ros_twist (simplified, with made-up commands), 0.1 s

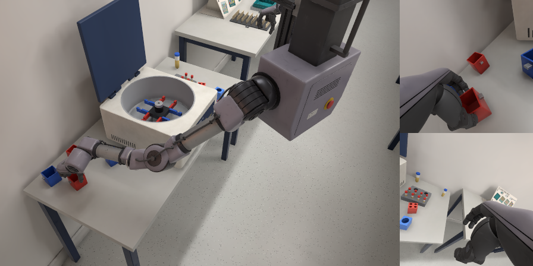R 504 -400 400, 0 -1 -100, 100 -1 0, 53, tips 15 13 124, 24 81 125, 5 81 125, -11 40 66, -27 38 59. L 500 682 58, 1 0 -100, -98 -21 -1, 45, tips 15 -15 124, 23 -75 125, 5 -75 125, -11 -40 62, -27 -38 56. Base. Camera -453 833 1183, 53 -46 -71, -63 -78 4

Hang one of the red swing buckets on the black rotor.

right_twist: {linear: {x: 0.000, y: 0.000, z: 0.000}, angular: {x: 0.00, y: 0.00, z: 0.00}}
right_gripper: {position: 0.053}
right_thumb: {thumb_x: 0.000, thumb_y: 0.000, thumb_z: 0.000}
right_index: {index_x: 0.000, index_y: 0.000, index_z: 0.000}
right_middle: {middle_x: 0.000, middle_y: 0.000, middle_z: 0.000}
right_ring: {ring_x: 0.000, ring_y: 0.000, ring_z: 0.000}
right_little: {little_x: 0.000, little_y: 0.000, little_z: 0.000}
left_twist: {linear: {x: 0.000, y: 0.000, z: 0.000}, angular: {x: 0.00, y: 0.00, z: 0.00}}
left_gripper: {position: 0.030}
left_thumb: {thumb_x: 0.000, thumb_y: 0.000, thumb_z: 0.000}
left_index: {index_x: 0.000, index_y: 0.000, index_z: 0.000}
left_middle: {middle_x: 0.000, middle_y: 0.000, middle_z: 0.000}
left_ring: {ring_x: 0.000, ring_y: 0.000, ring_z: -0.017}
left_little: {little_x: 0.000, little_y: 0.000, little_z: 0.000}
cmd_vel: {linear: {x: 0.000, y: 0.000}, angular: {z: 0.00}}
